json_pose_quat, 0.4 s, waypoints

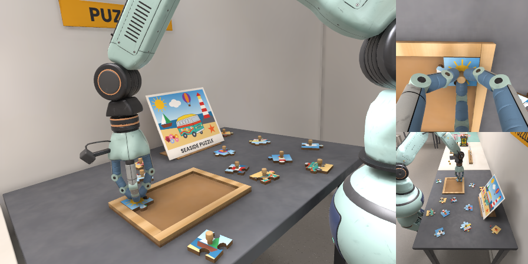R 466 140 33, 0 0 -100, 70 -72 0, 9, tips 0 -13 146, 10 6 147, -10 5 147. Base. Camera 52 515 292, 51 -83 -23, -86 -51 -8
{"arm": {"position": [0.466, 0.140, 0.033], "rotation": [0.001, 0.926, 0.377, 0.001], "gripper": 0.009, "thumb": [0.000, -0.013, 0.146], "index": [0.010, 0.006, 0.147], "middle": [-0.010, 0.005, 0.147]}, "base": [0.000, 0.000, 0.000]}

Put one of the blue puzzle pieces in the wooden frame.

{"arm": {"position": [0.466, 0.140, 0.042], "rotation": [0.001, 0.927, 0.376, -0.001], "gripper": 0.036, "thumb": [0.000, -0.027, 0.146], "index": [0.023, 0.013, 0.147], "middle": [-0.023, 0.013, 0.147]}}
